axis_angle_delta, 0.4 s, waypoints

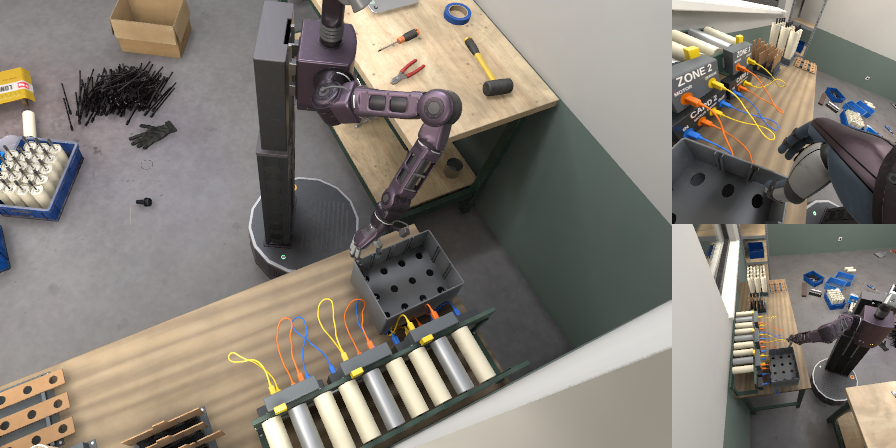R 214 -505 975, 23 -27 -94, -93 -35 -12, 37, tips 12 14 105, 18 64 106, 4 64 105, -10 64 102, -23 66 92. Base. Camera 55 -1106 2232, 4 49 -87, 100 6 8

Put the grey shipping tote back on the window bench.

done
